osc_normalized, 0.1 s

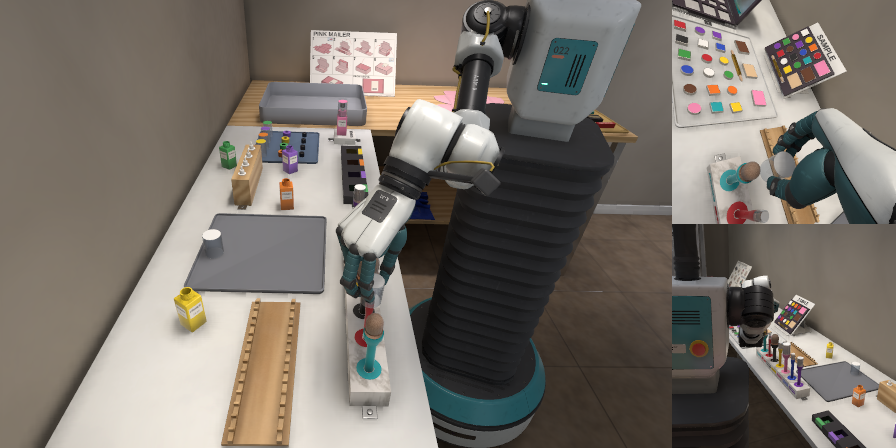R 660 -252 222, 1 0 -100, 91 -42 1, 25, tips 15 25 125, 24 64 126, 6 65 125, -10 43 56, -22 42 51. Base. Camera 1081 -175 620, -78 -25 -57, -33 94 3

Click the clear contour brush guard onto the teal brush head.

[0.005, 0.015, -0.036, 0.000, 0.000, 0.000, 0.79, 0.000, 0.000, 0.000, 0.000, 0.000, 0.000, 0.000, 0.000, 0.000, 0.000, 0.000, 0.000, 0.000, 0.000, 0.000, 0.000, 0.000, 0.000]
